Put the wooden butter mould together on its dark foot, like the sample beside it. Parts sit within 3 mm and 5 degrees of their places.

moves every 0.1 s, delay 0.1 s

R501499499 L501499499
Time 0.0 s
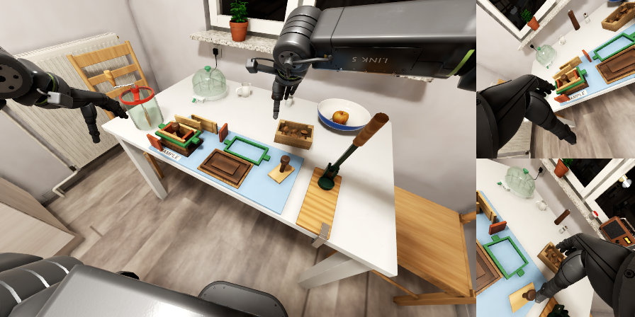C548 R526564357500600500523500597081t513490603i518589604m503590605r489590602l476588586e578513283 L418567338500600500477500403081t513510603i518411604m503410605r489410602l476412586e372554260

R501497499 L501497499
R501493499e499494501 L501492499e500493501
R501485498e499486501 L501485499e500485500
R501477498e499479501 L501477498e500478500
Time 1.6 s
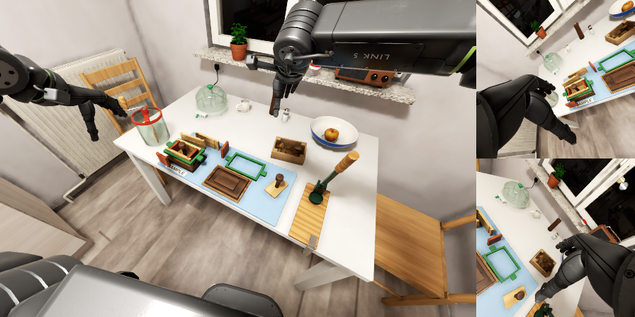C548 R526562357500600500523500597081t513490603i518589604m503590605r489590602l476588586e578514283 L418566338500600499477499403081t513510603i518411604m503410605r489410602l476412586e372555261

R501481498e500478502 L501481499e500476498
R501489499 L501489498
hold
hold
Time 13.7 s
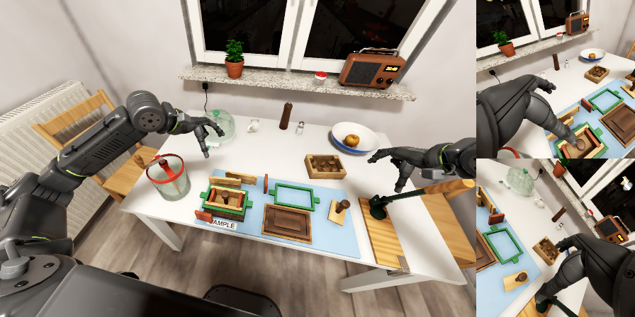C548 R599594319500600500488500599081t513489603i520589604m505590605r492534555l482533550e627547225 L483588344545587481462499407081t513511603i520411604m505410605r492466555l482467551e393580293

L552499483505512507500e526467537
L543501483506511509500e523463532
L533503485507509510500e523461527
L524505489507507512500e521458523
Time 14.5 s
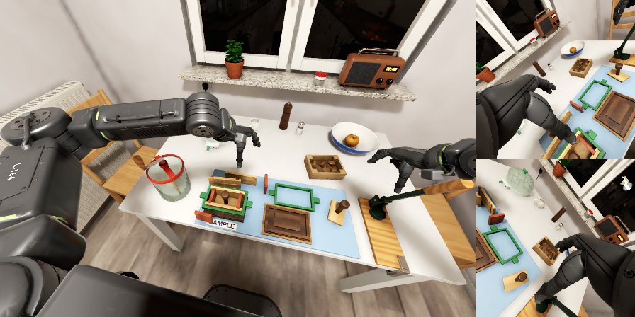C548 R598594319500600500488500599081t513489603i520589604m505590605r492534555l482533550e626547225 L506592336519597487444500417081t513511603i520411604m505410605r492466555l482467551e408555313

L493505505507500511500e510465503
L491503505506499510500e508468501
L490502506505499508500e506472499
L490501506505499507500e506479499
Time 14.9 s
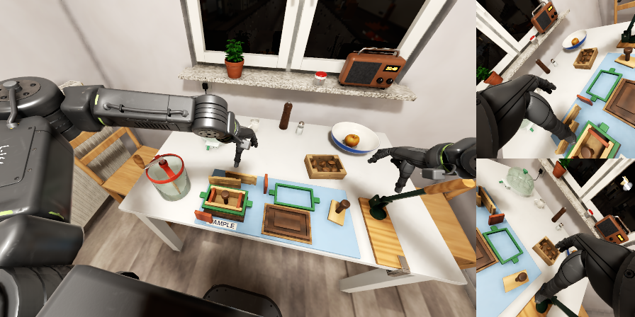C548 R598593319500600500488500599081t513489603i520589604m505590605r492534555l482533550e626546225 L504593338506600495444500417081t513511603i520411604m505410605r492466555l482467551e412541314

L491501505504499505500e505485499
L493500503503499504500e503489499
Le503494500
hold
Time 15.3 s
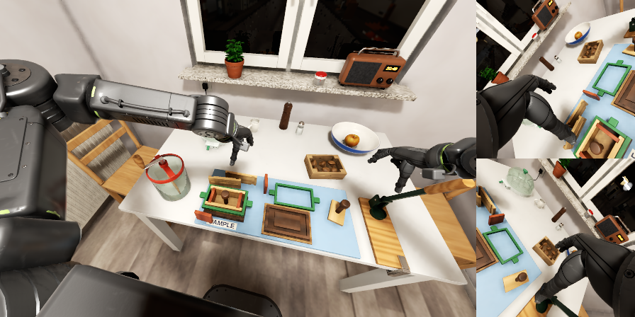C548 R598593319500600500488500599081t513489603i520589604m505590605r492534555l482533550e626546225 L501594340500600500445500416081t513511603i520411604m505410605r492466555l482467551e413535313

hold
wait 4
L498499498
hold
hold
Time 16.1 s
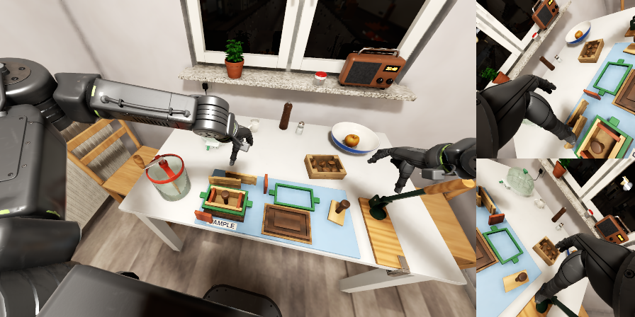C548 R598594319500600500488500599081t513489603i520589604m505590605r492534555l482533550e626547225 L501594340500600500445500416081t513511603i520411604m505410605r492466555l482467551e413535313

hold
L499505502500499500500t500497501i500505501m500503500
L499511505500498500500t500492501i500511501m500508500
L500517508500496500500t500488501i500514501m500512500
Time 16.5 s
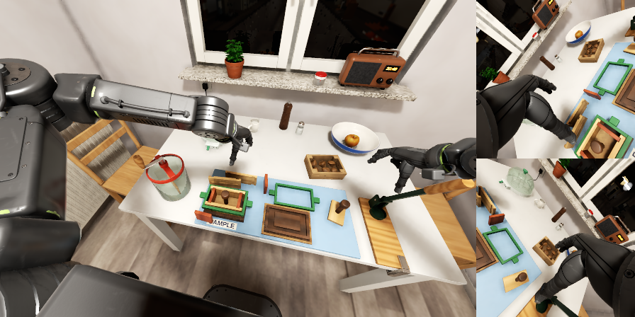C548 R598594319500600500488500599081t513489603i520589604m505590605r492534555l482533550e626547225 L501595341500600500446500416081t513509604i520415605m505412605r492466555l482467551e413535314

L500520510500496500500t500488500i500512500m500512500
L500525512500495500500t500489500i500511500m500512500
L500529515500494500500t500488500i500511500m500512500e510513507
L500533516500493499500t500486500i500511500m500512500
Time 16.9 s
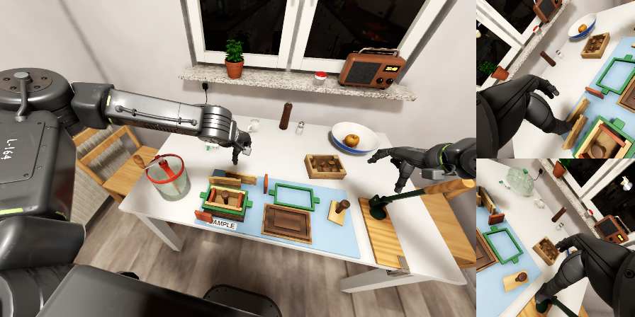C548 R598594319500600500488500599081t513489603i520589604m505590605r492534555l482533550e626547225 L501601344500600500450500414056t513496604i520429606m505426605r492466555l482467551e415539315

L500534517500492499500t500488500i500512500m500512500
L500535518501492500500t500490500i500506500m500512500
L500536518501492500500t500495500i500506500m500505500
L500536518501492500500t500497500m500504500
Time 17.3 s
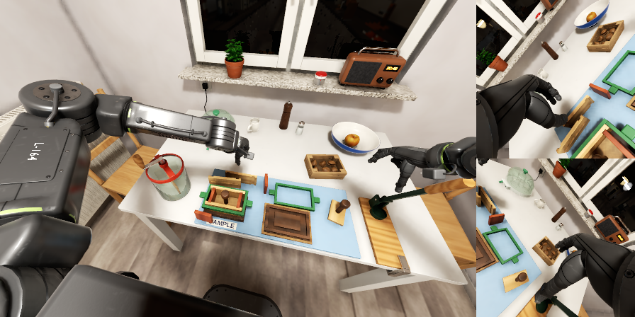C548 R598593319500600500488500599081t513489603i520589604m505590605r492534555l482533550e626546225 L501612350500600499458499409027t513481605i520442606m505441605r492466555l482467551e419544318

L500536517500492500500t500499500i500502500e516519507
L500535517500493500500t500493499i500504499m500505499r500500499l501500499
L500534516501493500500t500498500i500500499m500501500r500500501
L500531515501494500500t500499500i500499500
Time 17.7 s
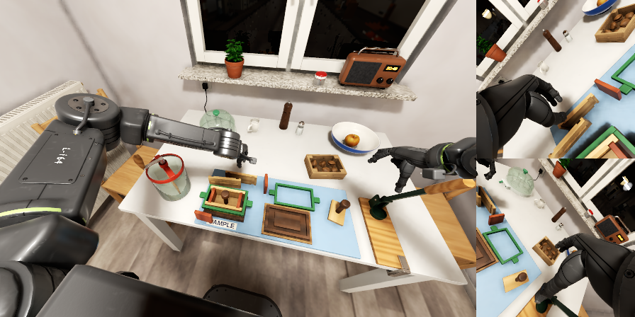C548 R598593319500600500488500599081t513489603i520589604m505590605r492534555l482533550e626547225 L502627358500600499467499406016t513476604i520447605m505447605r492466555l482467550e425552320

L500529513501494499500r500500501
L500525510501495499500
L500522508501496500500
L500518505500497500500
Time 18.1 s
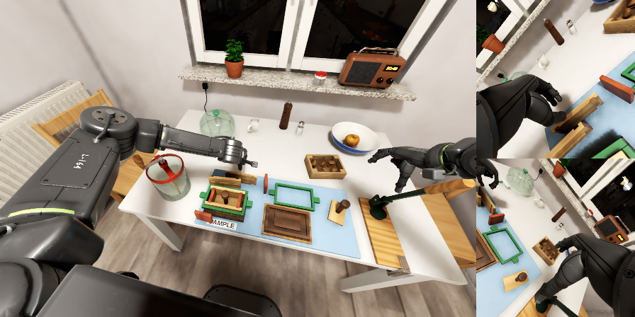C548 R598593319500600500488500599081t513489603i520589604m505590605r492534555l482533550e626547225 L502637362500600500474500403018t513476605i520445605m505446605r492466556l482467550e429559321

L499515504
L499510502
Le505501501
hold
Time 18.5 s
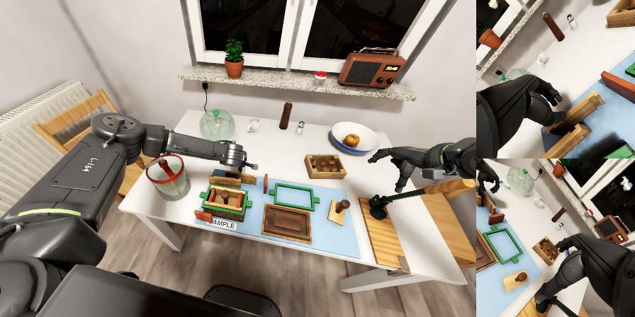C548 R598593319500600500488500599081t513489603i520589604m505590605r492534555l482533550e626547225 L502642364500600499476499403018t513476605i520445605m505446605r492466556l482467550e432563321

hold
hold
L499509499
L499519499
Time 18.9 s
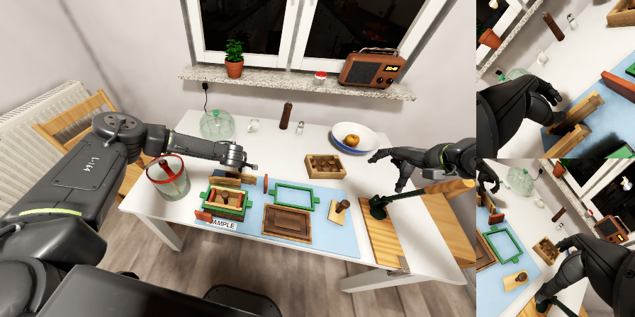C548 R598594319500600500488500599081t513489603i520589604m505590605r492534555l482533550e626547225 L502643364500600500476500403018t513476605i520445605m505446605r492466556l482467550e432563321

L499524499501499500500
L498521500
L498516500
L499512499
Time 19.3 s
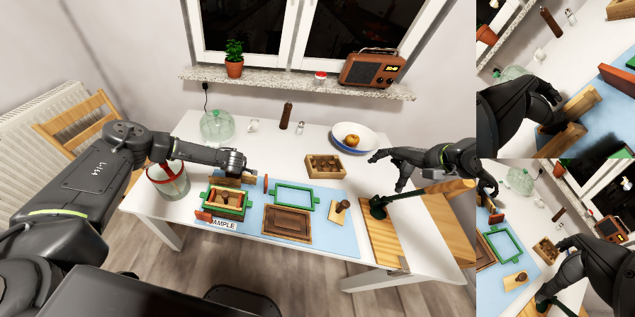C548 R598594319500600500488500599081t513489603i520589604m505590605r492534555l482533550e626547225 L502651364500600500477500403018t513476605i520445605m505446605r492466556l482467550e434567320

hold
hold
hold
hold
Lt500493500i498506500m498505500
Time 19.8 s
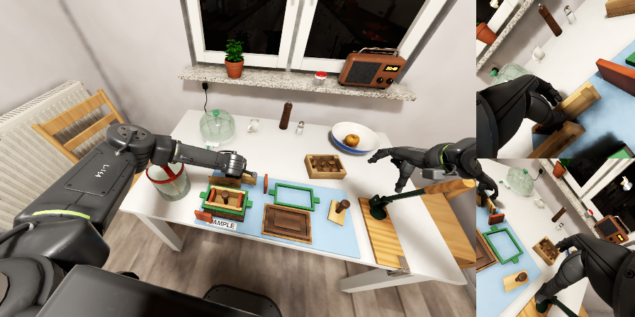C548 R598593319500600500488500599081t513489603i520589604m505590605r492534555l482533550e626547225 L502653364500600500477500403018t513476605i520445605m505446605r492466556l482467550e435570320

hold
hold
Lm500502500
Lt501494499i499504499m500503499
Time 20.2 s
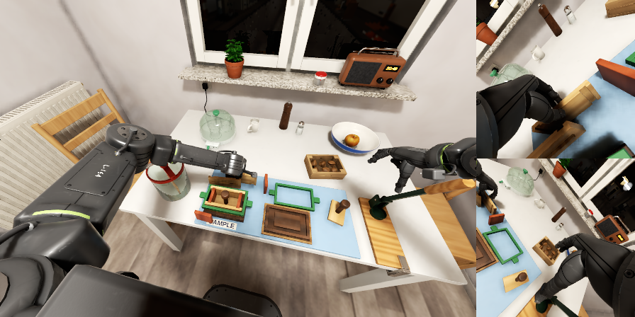C548 R598593319500600500488500599081t513489603i520589604m505590605r492534555l482533550e626547225 L502653364500600500477500403010t513472605i518449606m503449606r492466556l482467550e435570320

Lt501492498i499505498m500505498
Lt501490497i499506498m500505498
Lt501489497i499507498m500506498
Lt501487496i500507498
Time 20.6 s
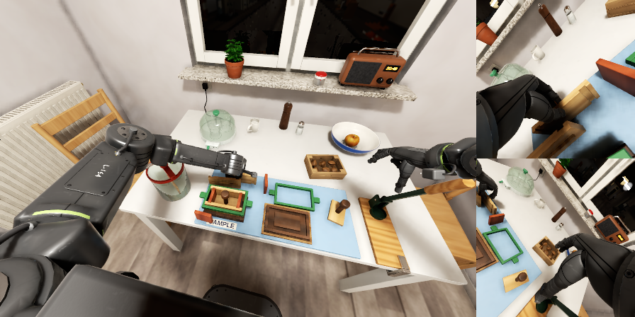C548 R598594319500600500488500599081t513489603i520589604m505590605r492534555l482533550e626547225 L502653364500600500477500403008t513471605i517450605m503451605r492466556l482467550e435570320

Lt501486495i500508498
hold
hold
L499487499
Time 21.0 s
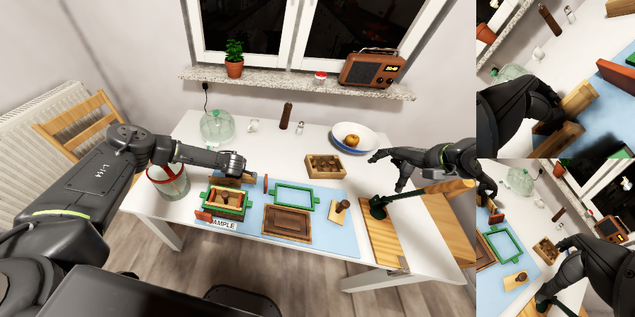C548 R598593319500600500488500599081t513489603i520589604m505590605r492534555l482533550e626547225 L502653364500600500477500403007t513471605i517450606m503451606r492466556l482467550e435570320

L499472499e495482503
L501450498e491469504
L504436495e491462504
L517437483499500499500e499464504
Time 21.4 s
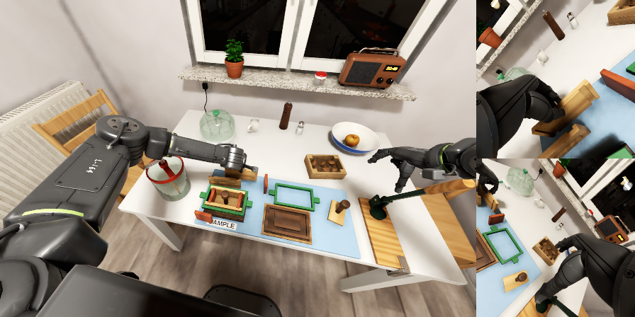C548 R598594319500600500488500599081t513489603i520589604m505590605r492534555l482533550e626547224 L503642364500600501477501403007t513470605i517450606m503451606r492466556l482467550e433565321

L532448470497500498500e510474504
L546470458496501497500e526490505
L555491451496501496500e538503505
L558506448496501496500e547510504
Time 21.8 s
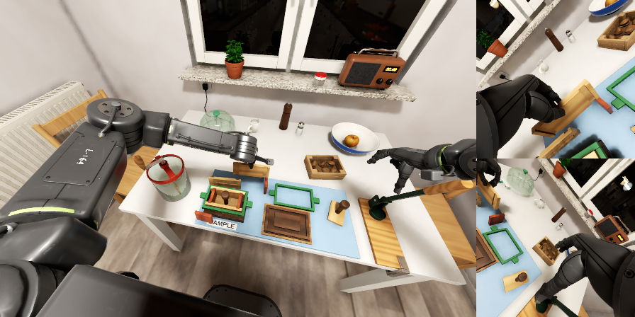C548 R598594319500600500488500599081t513489603i520589604m505590605r492534555l482533550e626547225 L514627353503600498476498403007t513470605i517450606m503451606r492466556l482467550e435556322

L559511447496500496500
L557513448496500496500
L554516450496500496500
L544522459497500496500e543523491
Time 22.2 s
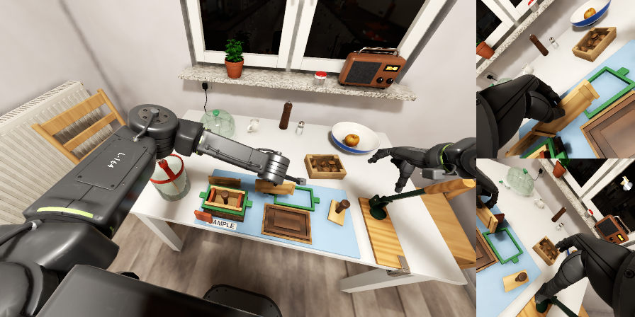C548 R598594319500600500488500599081t513489603i520589604m505590605r492534555l482533550e626547225 L532630337506600494476495403007t513470605i517450606m503451606r492466556l482467550e452559323

L532528470e534523490
L518532482499500498500e523521491
L509530490
L502520496
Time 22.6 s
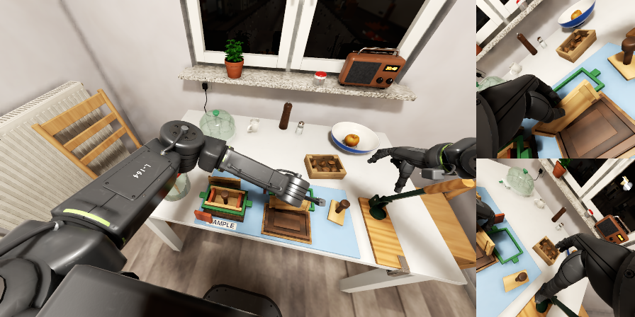C548 R598594319500600500488500599081t513489603i520589604m505590605r492534555l482533550e626546225 L546640325510599491476493403007t513470605i517450606m503451606r492466556l482467550e465568320

L500509498
hold
hold
hold
hold
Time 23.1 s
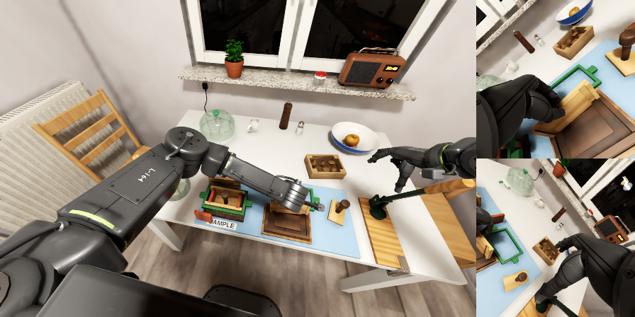C548 R598593319500600500488500599081t513489603i520589604m505590605r492534555l482533550e626546225 L547644324510599490476493403007t513470605i517450606m503451606r492466556l482467550e466571318

L498499500
L498499501
hold
hold
hold
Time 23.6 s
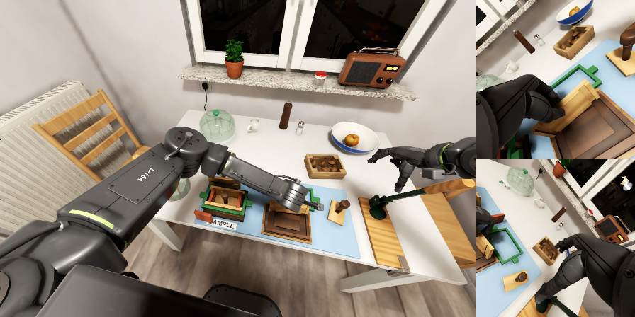C548 R598593319500600500488500599081t513489603i520589604m505590605r492534555l482533550e626546225 L546644325510599491476493403007t513470605i517450606m503451606r492466556l482467550e466571318

L499498499502502499500
L499498499504503498500
L499498498505504497500
L499499498505504497500
L499502498
